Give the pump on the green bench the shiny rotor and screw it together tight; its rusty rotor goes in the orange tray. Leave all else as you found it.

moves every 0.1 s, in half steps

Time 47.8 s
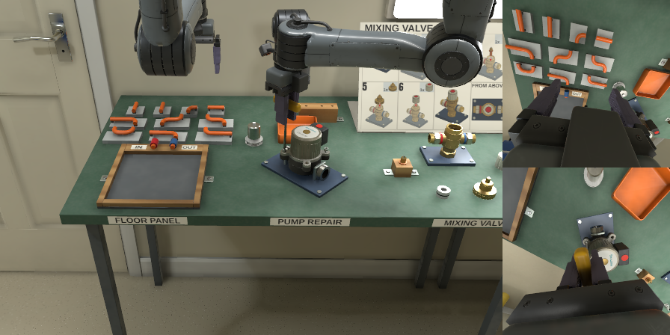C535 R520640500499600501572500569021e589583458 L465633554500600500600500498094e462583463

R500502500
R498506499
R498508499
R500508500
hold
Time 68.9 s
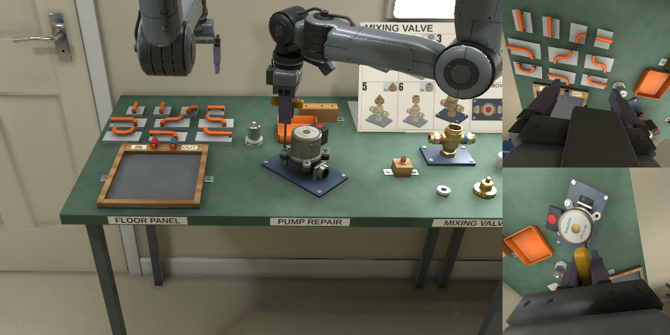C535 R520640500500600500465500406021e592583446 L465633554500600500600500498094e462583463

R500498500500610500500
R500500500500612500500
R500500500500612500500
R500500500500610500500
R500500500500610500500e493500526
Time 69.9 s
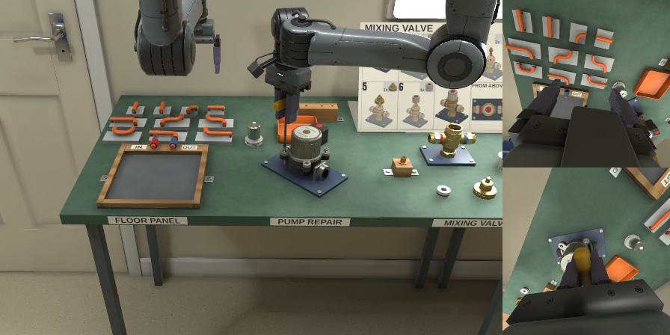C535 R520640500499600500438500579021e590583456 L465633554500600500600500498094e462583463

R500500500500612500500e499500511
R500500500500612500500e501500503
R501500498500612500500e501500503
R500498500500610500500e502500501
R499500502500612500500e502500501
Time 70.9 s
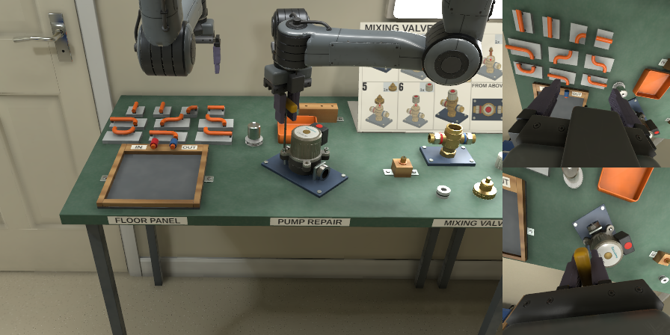C535 R520640500500600501591500541021e589583459 L465633554500600500600500498094e462583463

R500498500500502500500
hold
hold
R500502500
R500506500
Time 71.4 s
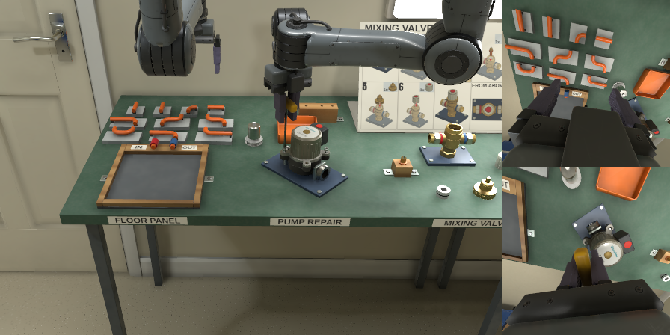C535 R520640500500600501591500540021e589583459 L465633554500600500600500498094e462583463

R500508500
R500508500
R500506500
hold
hold
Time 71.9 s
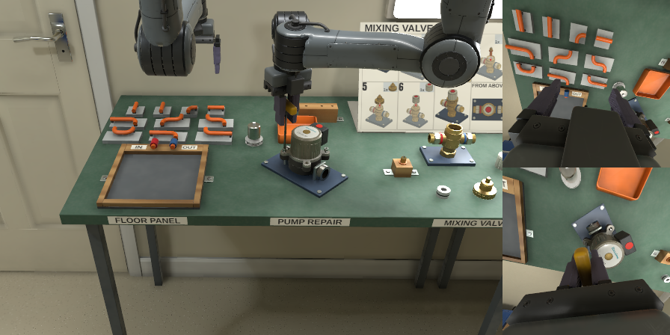C535 R520641500500600500591500540021e588583457 L465633554500600500600500498094e462583463

R500502500500470500500
R500500500500436500500
R500500500500408500500
R500500500500392500500
R500500500500386500500
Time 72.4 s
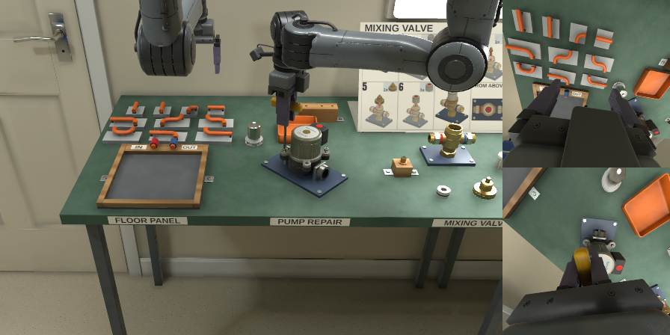C535 R520641500500600500539500592021e590583453 L465633554500600500600500498094e462583463

R500500500500386500500
R501500498500386500500
R501500498500386500500
R500500500500384500500
R502500501500384500500
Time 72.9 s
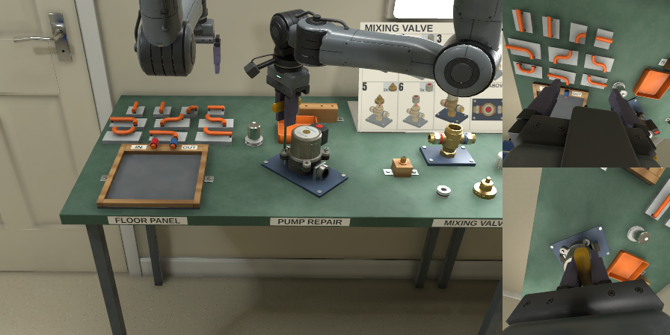C535 R520641500499600500436500577021e592583448 L465633554500600500600500498094e462583463

R502500501500386500500
R502500501500386500500
R500500500501386498500
R500500500501386498500
R502500501500386500500
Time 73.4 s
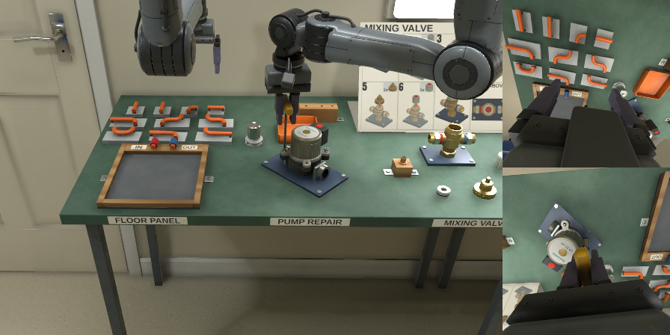C535 R520641500500600500402500478021e592583445 L465633554500600500600500498094e462583463

R502500501500386500500
R500500500500386500500
R499500502500386500500
R500500500501384498500
R500500500500384500500
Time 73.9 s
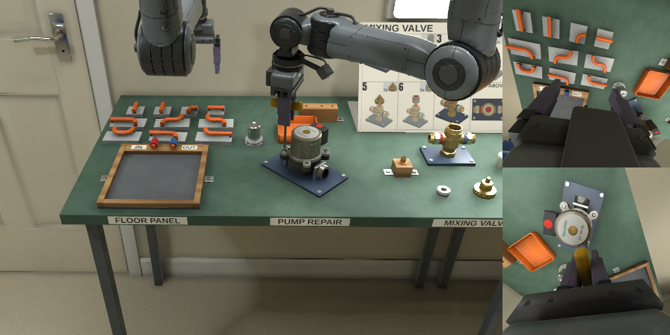C535 R520641500500600500475500403021e588583443 L465633554500600500600500498094e462583463

R500500500500386500500
R500500500500386500500e476500507
R500500500500386500500
R500500500500386500500
R500500500500384500500
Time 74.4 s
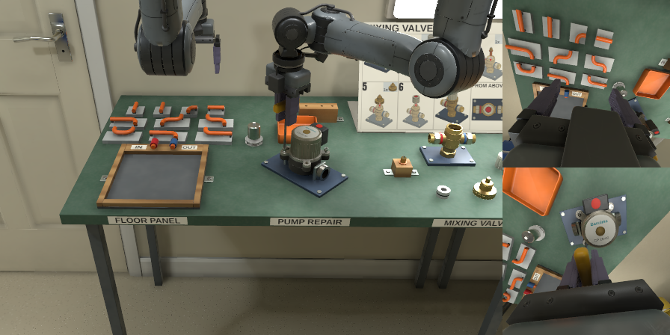C535 R520641500500600500575500433021e582583444 L465633554500600500600500498094e462583463

R500500500502386501500
R500500500500386500500e491502504
R499500502500386500500e499502502
R500500500500384500500e504502502
R500500500500384500500e504500502
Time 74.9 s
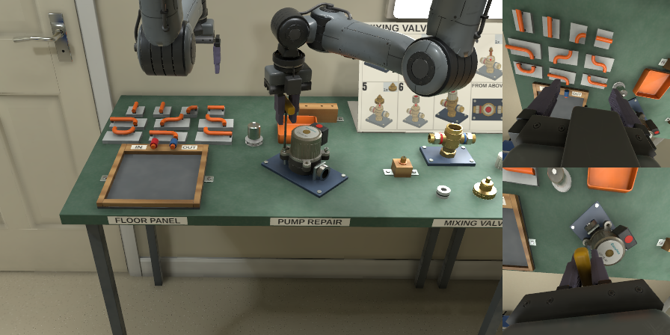C535 R520641500500600500593500536021e579583445 L465633554500600500600500498094e462583463

R500500500500384500500e502502501
R500500500500388500500e500502500
R500500500500404500500
R500500500500428500500e495500502
R500494500
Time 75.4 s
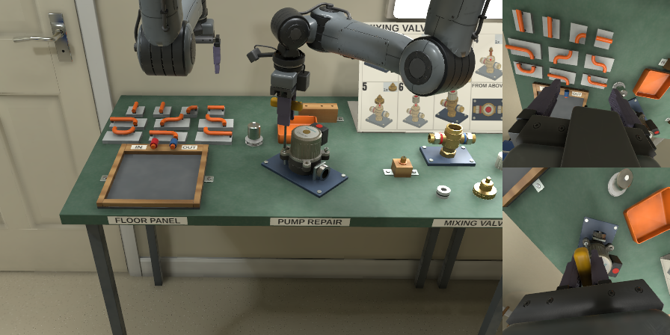C535 R520641500500600500534500594021e578583445 L465633554500600500600500498094e462583463

R500486500500506500500
R500484500500544500500
R500488500500572500500
R502488501500590500500
R503486504502598501500
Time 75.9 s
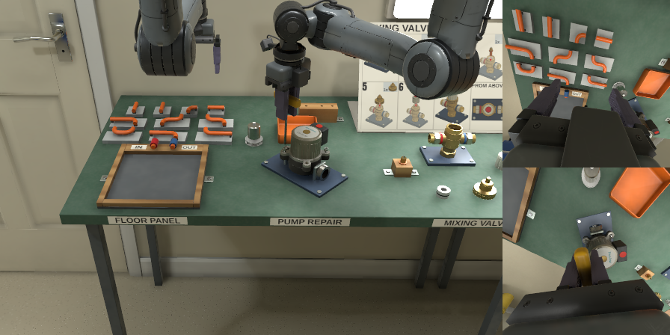C535 R520637500499600500581500559021e578583441 L465633554500600500600500498094e462583463

R502484508502598501500
R507486517500592500500
R513490534500570500500
R521494553500548500500 L501500498
R535496562500540500500 L509500491500506500500
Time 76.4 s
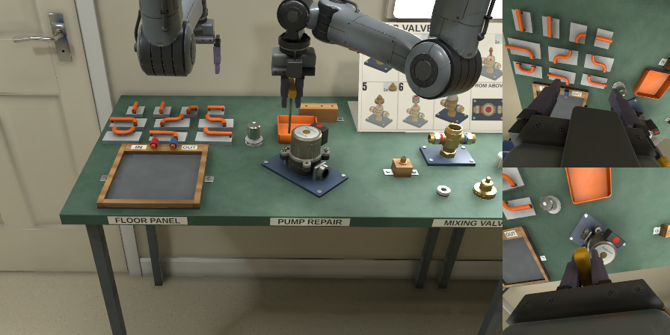C535 R524634510499600500600501495021e580583442 L465633553500600500600500498094e462583463

R549498561500542500500 L520502479500514500500
R565498551500544500500 L537504461500524500500
R577498539501546498500 L549504447500534500500
R589496521501550498500 L560506435500542500500
R598494508500552500500 L569506428500548500500
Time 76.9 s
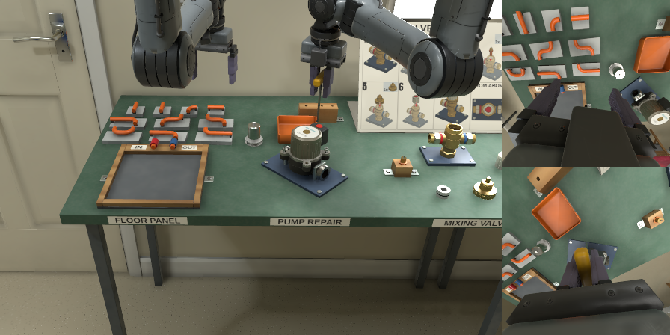C535 R545633520500600500588500452021e580583441 L478634540500600500595500468094e462583452

R605494500500554500500 L572506426500550500500
R610492498501558498500 L571506427500550500500
R614490500501558498500 L571506427498550499500
R613492498500558500500 L574506426498548499500
R610492498500558500500 L573506428500548500500
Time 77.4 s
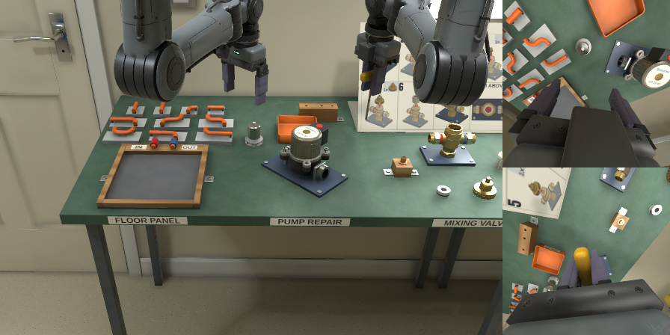C535 R575632520499600500549501413021e578581431 L498636519500600500570500428094e459583439

R603492499499554497500 L571512427500550500500
R587494499499546497500 L570526431498552499500
R568494501500536500500 L564542437498552499500
R543496501500522500500 L553550449498546499500
R522498501501510498500 L539550462500536500500
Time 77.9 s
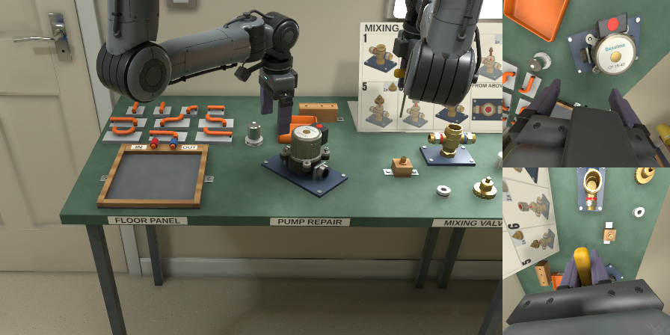C535 R594630519500600500517500402021e575581432 L515645503499600500530500405094e452582439

R511500501501504498500 L528540474501526498500
R503500499500502500500 L518528484499518497500
L507514492
L503504499500502500500
L500500500
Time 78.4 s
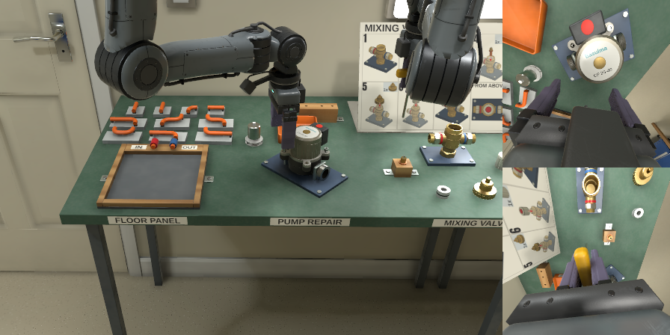C535 R595630519500600500516500401021e575581432 L518651499500600500519500402094e450582442

hold
hold
hold
L502512501500500500460
L502526501500500500460
L499536502500500500460
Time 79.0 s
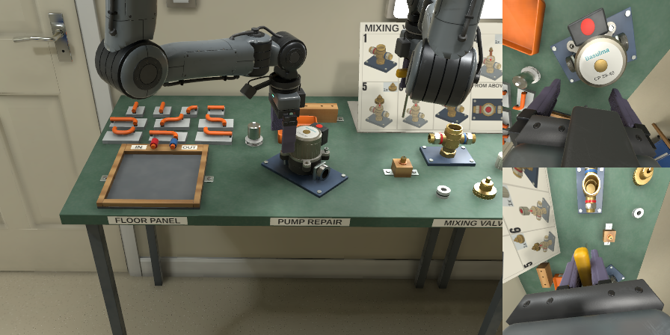C535 R595630519500600500516500401021e575581432 L519654500500600500519500402089e450582444

L499538502
L500532500500500500460
L500522500500500500460
L500512500500500500464
hold
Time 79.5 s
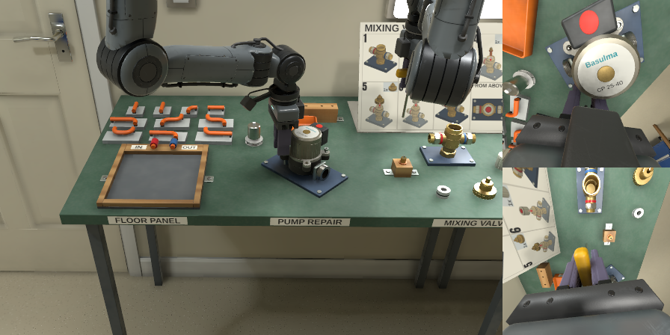C535 R595630519500600500516500401021e575581432 L518661500499600500519500402017e450582447

hold
hold
hold
hold
L500500500500500500483
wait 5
L500498500
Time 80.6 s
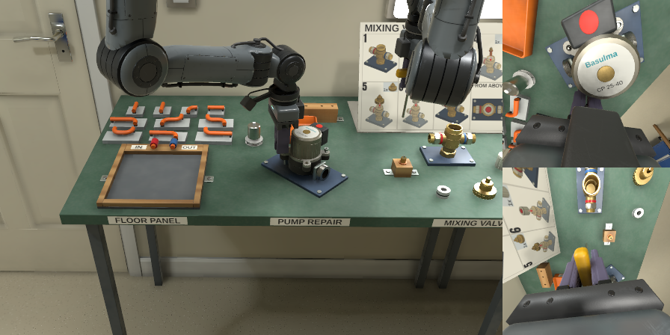C535 R595630519500600500516500401021e575581432 L518661500500600500519500402008e450582447

L500496500
L500494500
L500494500
L500496500
L500496500
